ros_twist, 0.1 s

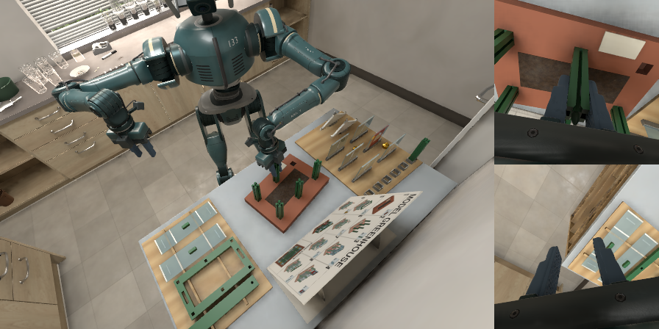R 369 -328 1093, 1 1 -100, 34 94 1, 40. L 468 93 908, 18 12 -98, -52 85 0, 20. Base. Camera 930 -43 1641, -59 4 -81, 25 96 -13

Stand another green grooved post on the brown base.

right_twist: {linear: {x: 0.000, y: 0.000, z: 0.000}, angular: {x: 0.00, y: 0.00, z: 0.00}}
right_gripper: {position: 0.041}
left_twist: {linear: {x: -0.001, y: 0.001, z: -0.007}, angular: {x: 0.00, y: 0.00, z: 0.00}}
left_gripper: {position: 0.000}
cmd_vel: {linear: {x: 0.000, y: 0.000}, angular: {z: 0.00}}
